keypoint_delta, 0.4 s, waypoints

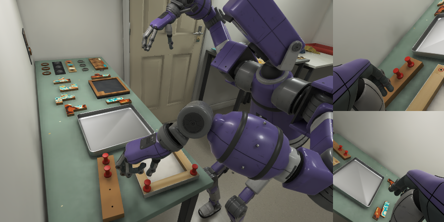R -9 204 823, 0 100 0, -85 0 -52, 96, tips 15 -12 123, 21 106 124, 4 106 125, -13 107 122. L -32 405 336, -5 100 2, 100 5 5, 37, tips 15 -21 125, 24 -73 126, 6 -73 125, -10 -40 65. Base. Camera 481, 5 53 85, 100 -10 0

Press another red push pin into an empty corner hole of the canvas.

R500500500t500500500 L404504532514499496505504495t500500500i500500500m501500500r500500500
